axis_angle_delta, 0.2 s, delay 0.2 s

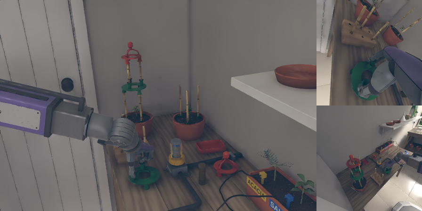R 542 -274 47, 0 0 -100, 85 52 0, 67, tips 15 6 122, 24 88 123, 6 86 123, -8 29 71, -16 30 62. Base. Camera 71 -1038 639, 56 74 -37, 79 -62 -5

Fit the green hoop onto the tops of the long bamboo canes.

position: 0.7 0.4 6.0; rotation: 0.01 0.04 -1.00 1.6; gripper: 5.2; thumb: 0.0 1.0 0.0; index: -0.1 -0.6 0.1; middle: 0.1 -0.4 0.0; ring: 0.0 -0.2 -0.6; little: 0.1 0.0 -0.3
base: 0.0 0.0 0.0
